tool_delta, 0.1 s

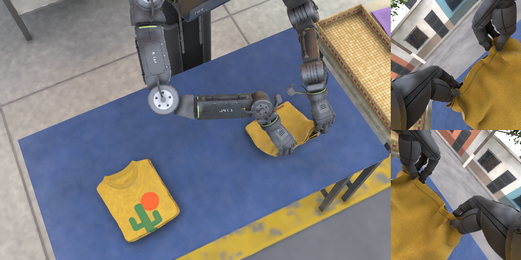R 240 1379 603, 7 99 -7, 70 -10 -70, 0, tips 14 38 103, 19 50 106, 3 47 106, -11 41 102, -24 43 92. L 352 1380 676, 4 99 -10, -38 11 92, 0, tips 11 -42 102, 19 -48 106, 4 -54 106, -10 -43 103, -24 -45 91. Base. Camera 2268, -4 90 44, 100 4 0

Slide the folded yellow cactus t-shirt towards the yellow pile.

R503489478495500499500t505535474i497474487m501487493l500500500 L503511478504500502501t508467474i497527485m501513494r500500500l500500500 B500500500
